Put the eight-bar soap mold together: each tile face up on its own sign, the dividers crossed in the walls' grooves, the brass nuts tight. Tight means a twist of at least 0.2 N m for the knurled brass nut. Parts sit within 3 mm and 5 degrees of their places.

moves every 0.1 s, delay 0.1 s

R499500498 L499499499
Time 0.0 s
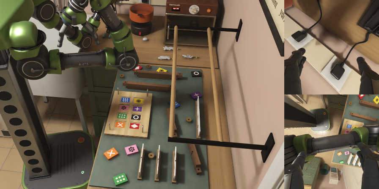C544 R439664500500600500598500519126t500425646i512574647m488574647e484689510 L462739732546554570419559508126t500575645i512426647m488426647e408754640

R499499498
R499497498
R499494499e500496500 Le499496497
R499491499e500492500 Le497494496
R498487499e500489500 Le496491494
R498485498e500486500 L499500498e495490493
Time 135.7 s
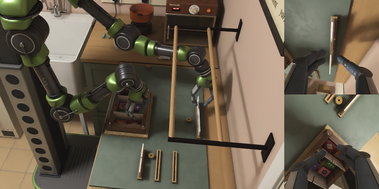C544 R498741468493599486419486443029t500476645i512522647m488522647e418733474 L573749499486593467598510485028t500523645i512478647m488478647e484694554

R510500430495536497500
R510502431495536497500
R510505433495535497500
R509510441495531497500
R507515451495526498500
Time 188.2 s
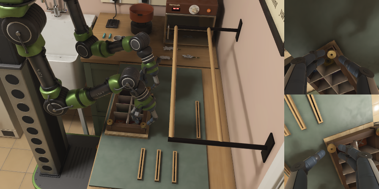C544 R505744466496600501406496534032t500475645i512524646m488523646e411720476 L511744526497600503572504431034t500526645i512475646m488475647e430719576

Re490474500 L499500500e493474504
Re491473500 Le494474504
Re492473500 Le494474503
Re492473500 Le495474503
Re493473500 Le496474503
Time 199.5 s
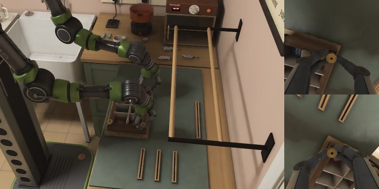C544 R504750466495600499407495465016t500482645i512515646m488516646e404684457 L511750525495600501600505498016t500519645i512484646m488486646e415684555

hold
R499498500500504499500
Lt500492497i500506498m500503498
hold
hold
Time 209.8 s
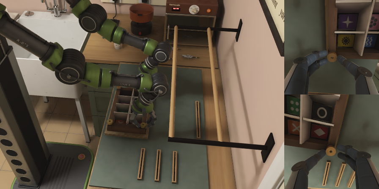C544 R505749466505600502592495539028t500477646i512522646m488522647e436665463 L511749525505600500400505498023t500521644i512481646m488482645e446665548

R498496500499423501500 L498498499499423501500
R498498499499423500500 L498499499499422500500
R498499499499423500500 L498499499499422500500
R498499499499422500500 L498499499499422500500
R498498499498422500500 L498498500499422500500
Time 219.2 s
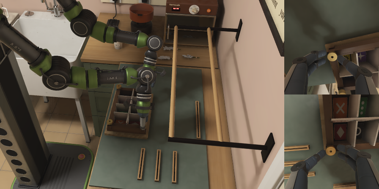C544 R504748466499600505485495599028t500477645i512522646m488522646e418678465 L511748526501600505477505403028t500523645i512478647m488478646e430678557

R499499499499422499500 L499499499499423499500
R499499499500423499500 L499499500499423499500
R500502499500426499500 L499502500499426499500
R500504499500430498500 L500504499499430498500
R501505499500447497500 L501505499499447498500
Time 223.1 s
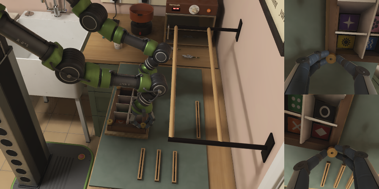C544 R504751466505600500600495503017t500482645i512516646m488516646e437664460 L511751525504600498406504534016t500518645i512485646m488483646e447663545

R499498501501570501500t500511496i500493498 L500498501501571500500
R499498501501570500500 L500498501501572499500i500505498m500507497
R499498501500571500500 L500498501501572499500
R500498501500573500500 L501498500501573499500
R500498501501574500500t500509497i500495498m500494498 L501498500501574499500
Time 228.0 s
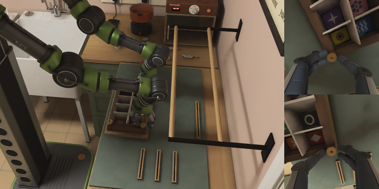C544 R504749466505600500600495497029t500477646i512522646m488522647e436665461 L511749525504600498408505540024t500522645i512481646m488480646e447664546

R498495500499422501500 L498498500500423501500t500501500
R498498500499422501500 L497502500500422500500
R497502499499426500500 L497504500499426500500t500501501i500498501m500499501
R497504499498447500500 L497504499499446501500m500499501
R497502498498470500500 Lm500499501
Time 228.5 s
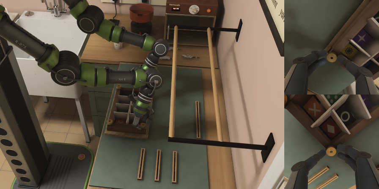C544 R504749466502600505550495587029t500477646i512522646m488522647e427672465 L511750525504600503421505439027t500523645i512478647m488479646e440671553

hold
L499500500
R499500500
hold
hold
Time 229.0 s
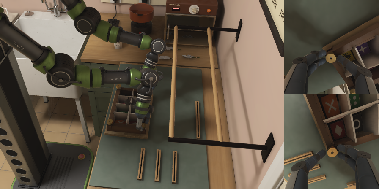C544 R504750465501600503534496594029t500477646i512522646m488522647e426673465 L511750525502600503432504427028t500523646i512478647m488478647e439672554

hold
R498500501
hold
hold
hold
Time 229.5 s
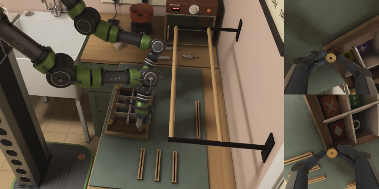C544 R503750466501600503534496594029t500477646i512522646m488522647e426673466 L511750525502600503432504427028t500523646i512478647m488478647e439672554

hold
hold
R499499499501501500500t500505500i500496500m500495500 Lt500495500i500506500m500505500
R500499499501503500500 L499499500500502499500
R500499499500510500500t500505500i500496500m500495500 L499500500500510499500t500495500i500506500m500506500
R500499500500521500500t500501500i500496500m500497500 L499500500500521500500t500497499i500503499m500502499
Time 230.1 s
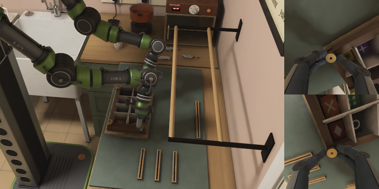C544 R504750466501600504536496593022t500480646i512519646m488518647e427672465 L511750525503600503431504428020t500520646i512482647m488482647e439672554

R500499500500539500500t500504498i500498499m500497499 L499500501500539500500t500493497i500505498m500505498
R499500501500555500500t500509497i500496499m500494498 L499500501500555500500t500489495i500508496m500508496
R499499501500566500500t500512495i500494498m500492497 L499499501500566500500t500488495i500509497m500509497
R498498501500570500500t500512495i500493497 L498499502501570500500i500506498
R498498501500572501500m500493497 L498499505501572501500i500504499
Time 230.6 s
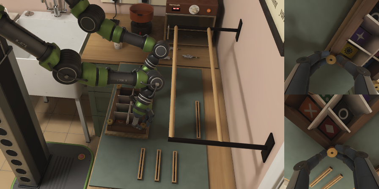C544 R504751466504600502585495552017t500482645i512517646m488516646e436665463 L511750524505600499401505484017t500519645i512490644m488482646e447664548

R498498501500571501500t500511496i500490497m500493498 L498499507502571501500t500487495
R498497501500563501500 L499498510502563500500m500510497
R498497500500551501500i500487496 L500498509502552500500t500491497i500502499m500510497
R498498499500532501500 L501498507502533499500
R498498498500517500500 Lm500512496
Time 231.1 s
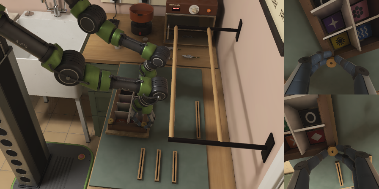C544 R504750467504600499595496468016t500484644i512519646m488514646e436665458 L510751525502600496425504565009t500514643i512492643m488482647e445664543

L501498504501506499500t500493498
Lt500494498i500499501m500512496
Lt500495498m500511496
R498498497500500500500 Lt500496499i500498501m500509497
Lt500498499i500499500m500505498
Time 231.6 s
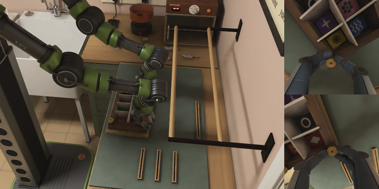C544 R504750467504600499591496459016t500484644i512519646m488514646e435666458 L510751525502600496431504573010t500514644i512492644m488482647e445665543

R498498497 Lt500499500i500501499m500501500
Lt500501500i500500499m500499500
Lt500502500i500498500m500498500
Lt500503500i500496501m500497500
Lt500508500i500489502m500494500
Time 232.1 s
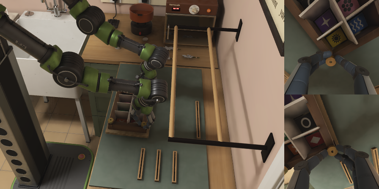C544 R504750467504600499591496459016t500484644i512518646m488514646e436666458 L511751526502600497431504572016t500517644i512490644m488478647e445665543

Lt500509500i500488502
Lt500509501i500489502m500498499
Lt500504501i500493501
Lt500501501i500496501
Li500497501
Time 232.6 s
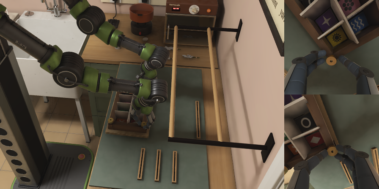C544 R504750467504600499591496459016t500484644i512518646m488514646e435666458 L511750526502600497431504572033t500526645i512477646m488475646e445665543

hold
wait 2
L498499500500504500500
L498499500500512500500
L498499500500519499500
L499499500500523499500t500501501
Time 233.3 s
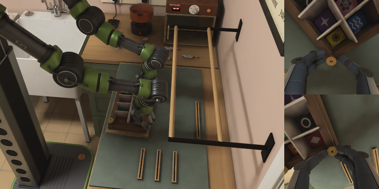C544 R504750467504600499591496459016t500483644i512518646m488513646e435666458 L511750526502600496439504579034t500526645i512475647m488475646e444666543

Rt500510497i500487495m500496499 L499498500500520499500
L498497500500513500500
L498493499
L498489499t500499499
L498486500500498499500
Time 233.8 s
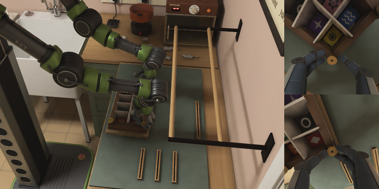C544 R504750467503600499591496459016t500483645i512518646m488514646e435666458 L511749526501600496454504589034t500527646i512475647m488475646e441668543

L498483500500493498500
L498484500500488498500
L499488499500484499500
L499494499500483500500
L500498499500485501500
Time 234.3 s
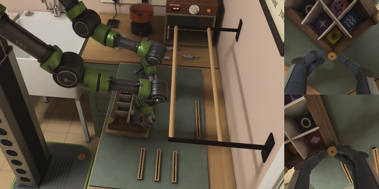C544 R504750467504600499591496459016t500483645i512518646m488514646e435666458 L511744526504600496441505580033t500526645i512475647m488475646e440669544

L499501499500489502500
L498503500
L496503500500497501500
L497502500
hold
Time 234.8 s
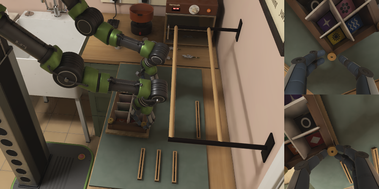C544 R504750467503600499591496459016t500483645i512518646m488514646e435666458 L511745526502600497433504574033t500526645i512475647m488475646e443667544

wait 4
L498498499
hold
hold
L499502502t500499500i500502500m500501500
L501506504501500499500t500494499i500505499m500504499
L502509505t500498500i500502500m500501500
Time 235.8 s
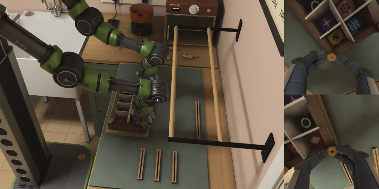C544 R504750467503600499591496459016t500483645i512518646m488514646e435666458 L511746526502600497433504574032t500525645i512476647m488475646e443666544

L501509504t500493498i500506498m500506499
L500508502t500501501i500499501m500500501
L499506501t500502501i500499501
hold
Li500499500
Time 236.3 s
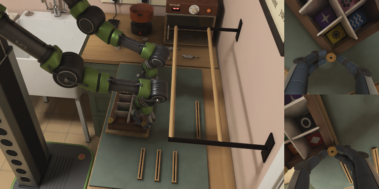C544 R504750467503600499591496459016t500483645i512518646m488514646e435666458 L512750527503600497433504574027t500523645i512478647m488478647e445664543

hold
Ri500486494 L497499499
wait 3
R499499500t500507497i500490496m500497499
R500499502t500503499i500496499m500499500
R500498503t500499500i500501500m500501500 L498499500
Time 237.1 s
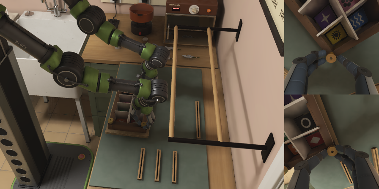C544 R504751467503600498591496459016t500483645i512518646m488514646e436665458 L512750527503600497433504574029t500523646i512478647m488477647e445664543

R500498502500499499500t500498500i500502500m500502500
Rt500497500i500503500m500504500
Rt500496500i500504500m500504500
Ri500503500m500503500
R498499501i500499500m500504500
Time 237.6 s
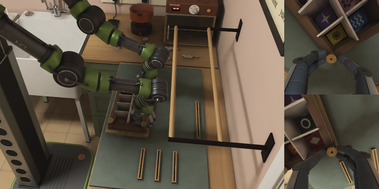C544 R505750467504600498591496459025t500478645i512522646m488518646e436665458 L512750527503600497433504574029t500523646i512478647m488477647e445664543

Rt500499500i500499500m500504500
Rt500499500
R498499500t500505500i500496500m500496500 Lt500495500i500505500m500506500
Rt500505500m500496500 L499499501
Rm500496500 L499499502t500495500i500505500m500506500
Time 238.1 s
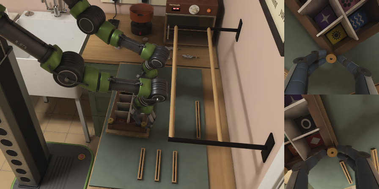C544 R504750467504600498591496459021t500480645i512519646m488519646e436665458 L512750527503600497433504574022t500520646i512481647m488481647e445664543

Rt500505500i500496500m500496500 Lt500495500i500505500m500506500
R499499500500508500500t500499500m500496500 L499499501499505500500t500500499i500505500m500501500
R499499500500521500500t500501500i500501500m500499500 L499499501500515500500t500494498i500504499m500505498
R499499500500533500500t500512495i500493497m500492497 L499499501500525500500t500483493i500512495m500514494
R498499501500540500500t500524489i500485494m500484493 L499498501500530500500t500473486i500520490m500521490
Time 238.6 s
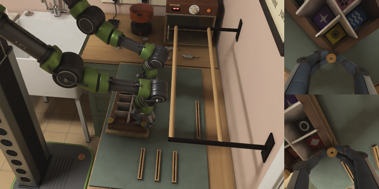C544 R504750467504600498583496444018t500481645i512517646m488516646e434667457 L512750527502600497443504582016t500518645i512484647m488484647e444665543

R499499501500535500500t500530484i500479491m500478490 L499498501500527500500t500470484i500523489m500523489
R499498501500523500500i500479491 Lt500472485
Ri500478491 L499498501500508499500
Rt500527486
hold
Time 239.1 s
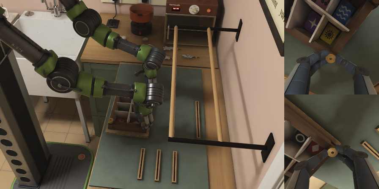C544 R504751468502600496561496421015t500484644i512516646m488515646e430670456 L512750527501600496464504593014t500516644i512485646m488484646e440669544

hold
R500498500500514500500 L499498500500511500500
R500498500500527500500 L499498500500521500500
R500498500500538500500 L499498500500520500500
R500498500501540499500
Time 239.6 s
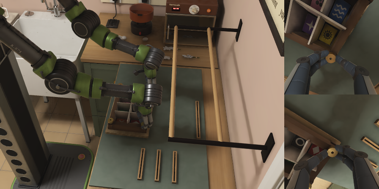C544 R504751468501600496541496409015t500484644i512516646m488515646e426673455 L512751527501600495479505598014t500516644i512485646m488484646e438670544

R500498500501530499500 L499498500501505500500
hold
R499498499500507500500
hold
hold
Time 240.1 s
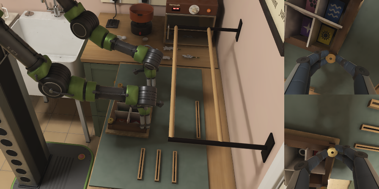C544 R504751468500600496516496401015t500484644i512516646m488515646e422676455 L512751527500600496484504599014t500516644i512485646m488484646e437671544

hold
R500498499500514500500 L499498500500511500500
R500498499500528500500 L499498500500520500500
R500498499500539499500 L499498500500520499500
R500498499500540499500
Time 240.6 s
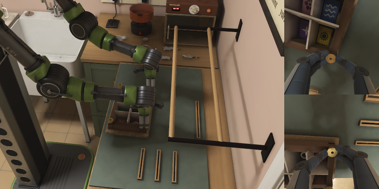C544 R505751468499600496492496400015t500484644i512516646m488515646e418678455 L512751527500600496499504600014t500516644i512485646m488484646e435673545

R499498499500530499500
hold
hold
hold
R499498499500501500500
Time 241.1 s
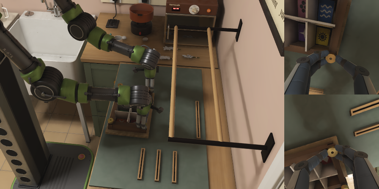C544 R505751468499600496467496406014t500484644i512516646m488515646e414680455 L512751527500600496503504600014t500516644i512485646m488484646e434673545

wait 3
L499497501
hold
hold
R499498499500514500500 L499497501500511500500
R499498499500528500500i500478490 L499497501500521500500t500474486i500523488m500524489
R499498499500539499500 L499497501500520500500
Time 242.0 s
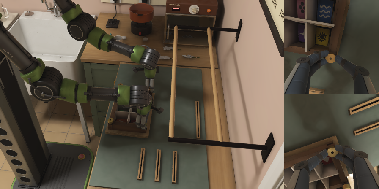C544 R505751468497600496455496411014t500484644i512516646m488515646e412681455 L513750527500600496513505599014t500516644i512485646m488484646e432674545

R499498499500540499500
R499498499500530499500
hold
hold
hold
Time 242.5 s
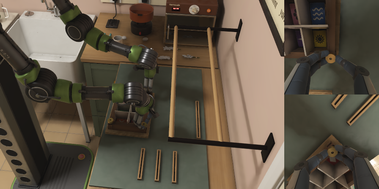C544 R505751468497600498426496433015t500484644i512516646m488515646e407683456 L513750527499600496523505597014t500516644i512485646m488484646e431675546

hold
hold
R498498499500512500500 L499497501500512500500
R499498499500521500500 L499497501500521500500
R499498499500520500500 L499497501501520500500
hold
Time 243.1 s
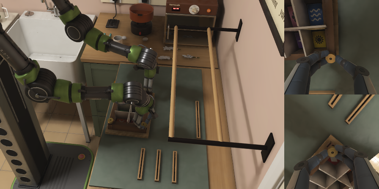C544 R505751468496600498418496443015t500484644i512516646m488515646e406684457 L513751527498600496535505593014t500516644i512485646m488484646e428677547

R498498499499506499500t500526487
L499497501500502499500
hold
R499498500500501500500
L499497501500501500500
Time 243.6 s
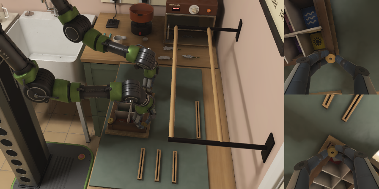C544 R505751468497600498414496449015t500484644i512516646m488515646e405684457 L513750527498600496542504591014t500516644i512485646m488484646e427678547

hold
R498498499
hold
R498498499500506500500 L499497501500506500500
R498498499500517500500 L499497501500516500500
R499498499500521500500 L499497501500520500500
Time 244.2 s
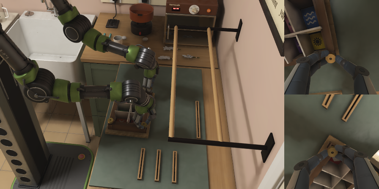C544 R505751468496600498412496452015t500484644i512516646m488515646e405684457 L513750527498600496545504589014t500516644i512485646m488484646e427678548

L498497501500516500500
R498498500499509499500 Lt500474487i500522489
hold
L499498501
R498499500500501500500
